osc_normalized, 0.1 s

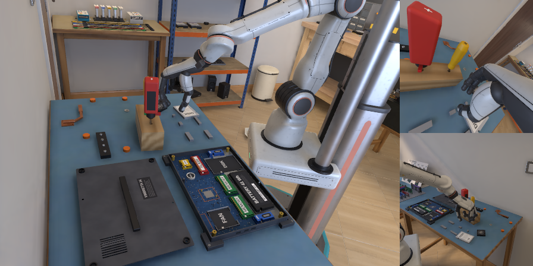R 502 84 876, -1 2 -100, 95 -30 -1, 42, tips 21 35 177, 34 98 178, 9 98 178, -14 57 94, -30 55 85. Base. Camera 361 1015 1345, 3 -85 -52, -99 -11 13

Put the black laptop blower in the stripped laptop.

[0.097, -0.112, -0.004, -0.001, 0.001, -0.055, 0.39, 0.000, 0.000, 0.000, 0.000, 0.000, 0.000, 0.000, 0.000, 0.000, 0.000, 0.000, 0.000, 0.000, 0.000, 0.000, 0.000, 0.000, 0.000]
